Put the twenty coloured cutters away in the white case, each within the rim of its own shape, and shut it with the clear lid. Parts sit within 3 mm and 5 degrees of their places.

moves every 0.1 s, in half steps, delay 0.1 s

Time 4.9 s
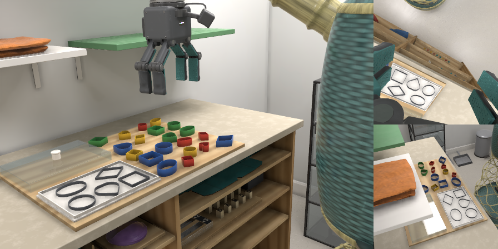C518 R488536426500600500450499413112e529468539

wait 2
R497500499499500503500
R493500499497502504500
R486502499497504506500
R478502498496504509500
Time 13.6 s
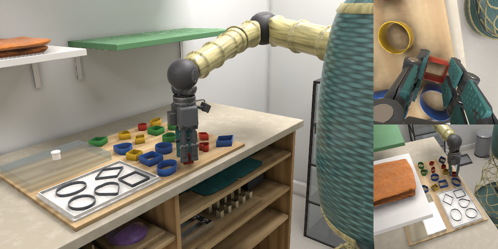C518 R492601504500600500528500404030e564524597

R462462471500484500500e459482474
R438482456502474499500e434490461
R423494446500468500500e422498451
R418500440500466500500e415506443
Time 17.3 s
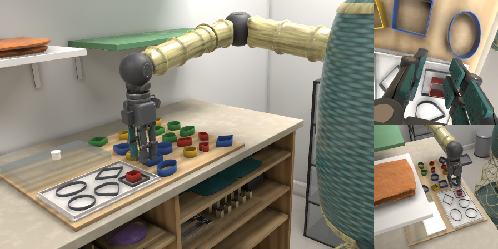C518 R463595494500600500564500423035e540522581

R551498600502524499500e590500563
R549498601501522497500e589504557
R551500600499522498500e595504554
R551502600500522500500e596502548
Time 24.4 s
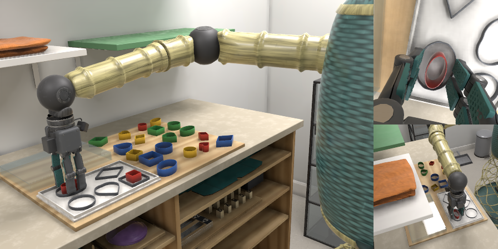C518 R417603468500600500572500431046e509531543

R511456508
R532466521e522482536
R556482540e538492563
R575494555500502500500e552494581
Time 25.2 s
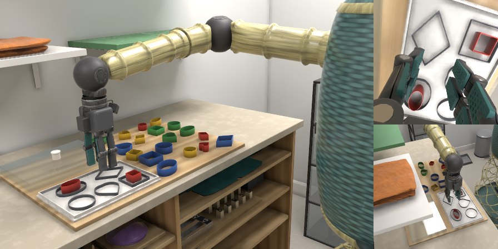C518 R437595482499600500571501430046e524524565

R592500566e576494575
R591500565501502497500e579496571
R591500565e581496566
R591500565499502498500e586496563
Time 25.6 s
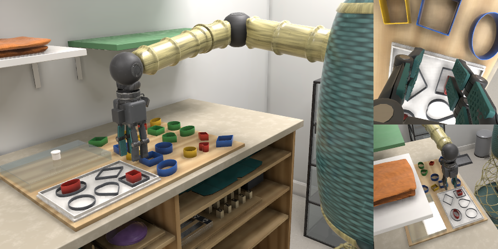C518 R457595496499600500570501429046e541522581

R590500565499502498500e593500564
R590500567e595502558
R591500565501502497500e596502553
R591500565e602502550
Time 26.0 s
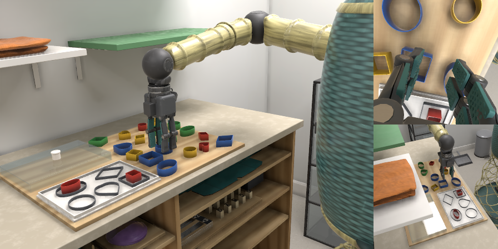C518 R476595510499600500569501428046e561522595

R591500565501502497500e607504547
R591500565e611502543
R578508556499502498500e596506530
R558518541e573516522
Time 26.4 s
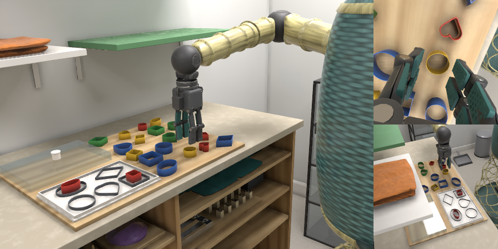C518 R496595524499600500568501427046e584523605

R537520526
R515512510
hold
hold
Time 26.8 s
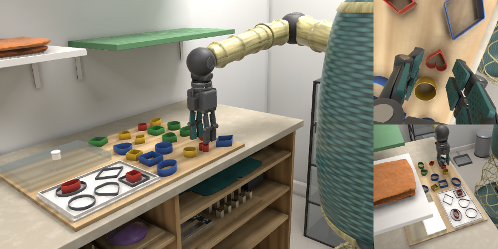C518 R505598530499600499568500426046e595525608

R500500500
R501508502
R503520501
R502528499
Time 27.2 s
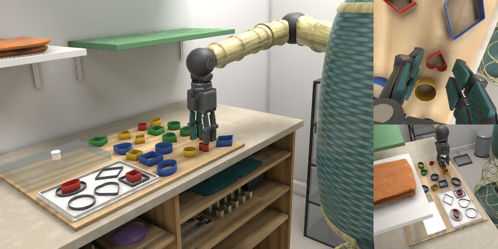C518 R505599531500600500568500426046e595526608

R499526498
R499516498
hold
hold
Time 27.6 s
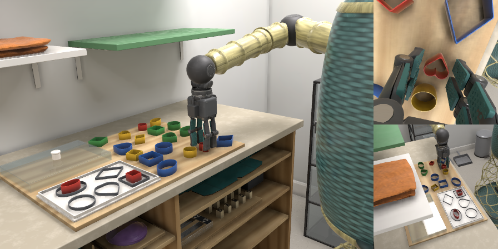C518 R505604531500600500568500426046e594527608

R500500500
hold
R500500500502500499485
hold
R499500498500500500500
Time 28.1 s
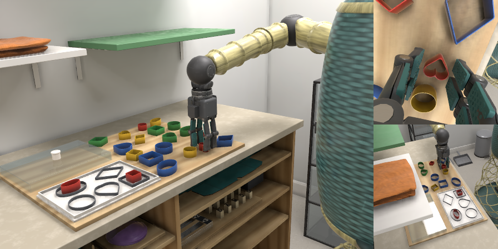C518 R505604531500600500568500426041e594527608

hold
R500486500500500500496
R500460500500500500496e504488498
R490446490500506500500e494480497
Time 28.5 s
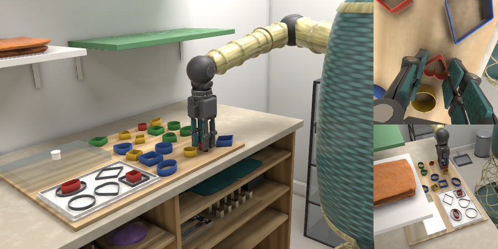C518 R505603531500600500568500426033e594527608

R474454473500518500500e464478488
R455472454500530500500e435480480
R436488436500540500500e406488469
R426498426500546500500e392488460
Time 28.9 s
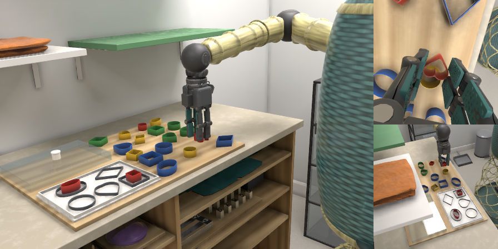C518 R500594525500600500558500418033e587522606

R425500424500550500500e395492456
R425500424500550500500e400494454
R425500424501550502500e401492446
R426500426501550502500e406496444
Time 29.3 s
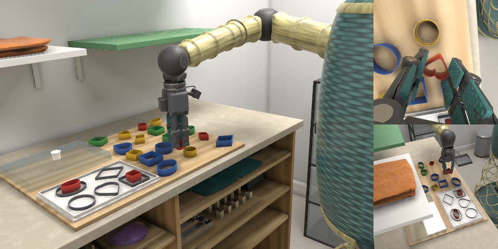C518 R484594509501600500525500403033e564520596

R426500426501550502500e412496443
R425500424499550503500e414496437
R425500427499548503500e420496436
R426500426499550503500e423498432
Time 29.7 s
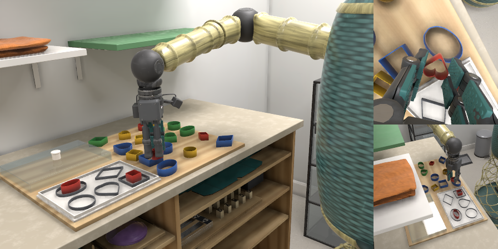C518 R467594493501600500488500401033e544519583

R425500424501550502500e426496429
R425500424501550502500e428498425
R424500425499550503500e431500421
R434504436499544503500e443506431
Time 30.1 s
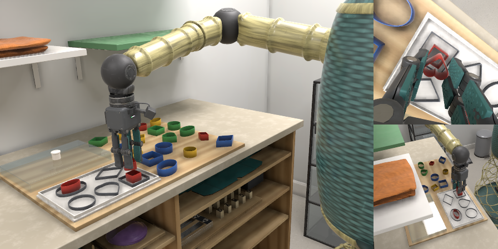C518 R451594477501600501452501412033e527518568

R451510451499532503500
R471512472499520503500
R488506490
hold
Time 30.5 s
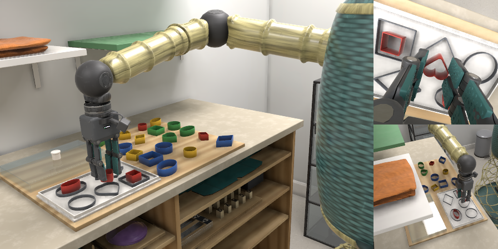C518 R440596466500600500432500427033e518519556

hold
R500512500500498500500
R500522500
R500526500500498500500e498516501
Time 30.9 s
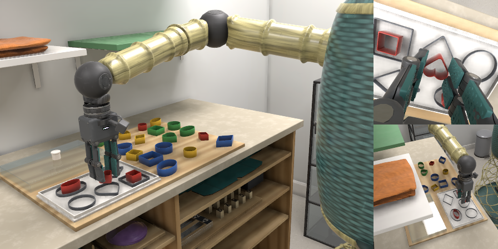C518 R440597466500600500432500427033e518520555

R500524500e498518501
R500520500e497514499
R500514500e496508497
Re497506499
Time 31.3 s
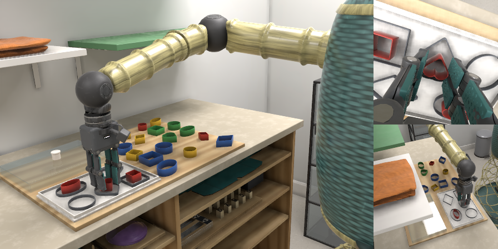C518 R440602466500600500432500426033e517523555

hold
R500502500
hold
R500502500500500500510
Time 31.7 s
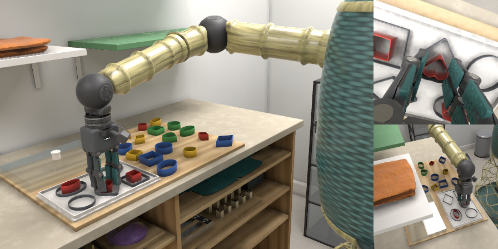C518 R440603466500600500432500426033e517524556

R500502500500500500505
hold
hold
R500494500
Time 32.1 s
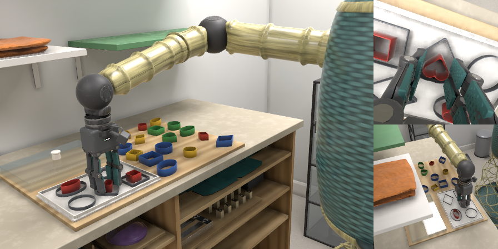C518 R440603466500600500432500426038e517524556

R500476500
R502458504
R514460518500496500500e516478517
R529474537500490500500e528490535
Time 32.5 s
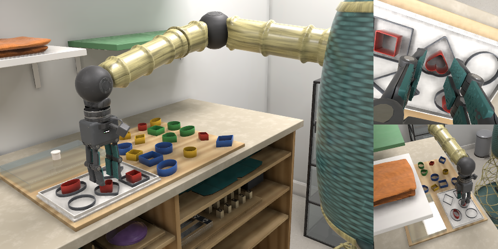C518 R440597467500600500433500426038e518520556

R545488562500486500500e548496560
R556496579499482498500e561494572
R561500583501480497500e566498573
R560500582502480499500e570498571
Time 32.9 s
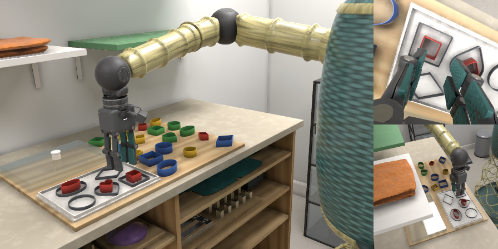C518 R450595481500600500441500419038e527519568

R561500583500480500500e574502570
R561500583499480498500e576502566
R561500583501482497500e580504564
R561500583501482497500e581502559
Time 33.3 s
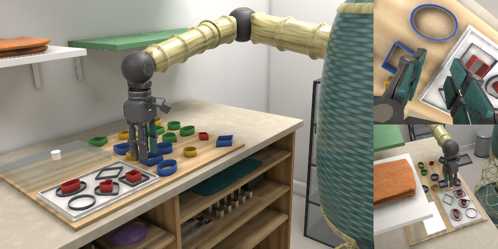C518 R463595499499600500454499411038e543519583

R561498583501480497500e585502557
R561498583500480500500e586504551
R560500582500480500500e589502548
R561500583501480497500e593506546
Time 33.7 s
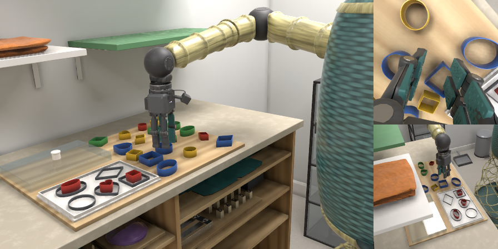C518 R477595517499600500468500405038e562520595

R561500583501482497500e595506542
R560500582500482500500e594510536
R560500582500480500500e597508532
R561500583502480499500e597508528
